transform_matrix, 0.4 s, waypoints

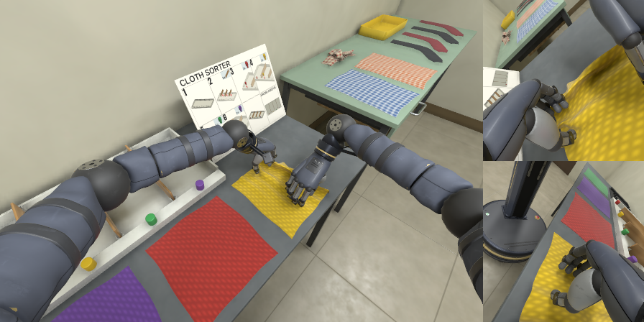R 512 -192 27, -2 1 -100, -68 73 2, 37, tips 15 21 124, 21 73 125, 4 73 125, -13 74 122, -28 76 109. L 636 -72 27, 1 -1 -100, -68 73 -2, 38, tips 14 -20 124, 21 -73 125, 4 -74 125, -13 -73 122, -27 -75 110. Base. Head 0 47. Camera 130 0 596, 68 0 -73, 0 -100 0
right matrix: -0.734 -0.678 -0.019 0.512 -0.679 0.734 0.014 -0.192 0.005 0.023 -1.000 0.027; gripper: 0.037; thumb: 0.015 0.021 0.124; index: 0.021 0.073 0.125; middle: 0.004 0.073 0.125; ring: -0.013 0.074 0.122; little: -0.028 0.076 0.109
left matrix: -0.735 -0.678 0.010 0.636 -0.678 0.735 -0.015 -0.072 0.003 -0.018 -1.000 0.027; gripper: 0.038; thumb: 0.014 -0.020 0.124; index: 0.021 -0.073 0.125; middle: 0.004 -0.074 0.125; ring: -0.013 -0.073 0.122; little: -0.027 -0.075 0.110
base: 0.000 0.000 0.000
head: 0.002 0.820

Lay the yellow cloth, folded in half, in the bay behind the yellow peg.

right ring: -0.013 0.074 0.121
left matrix: -0.735 -0.678 0.010 0.638 -0.678 0.735 -0.015 -0.075 0.003 -0.018 -1.000 0.018; gripper: 0.037; thumb: 0.015 -0.021 0.124; middle: 0.004 -0.073 0.125; ring: -0.013 -0.074 0.122
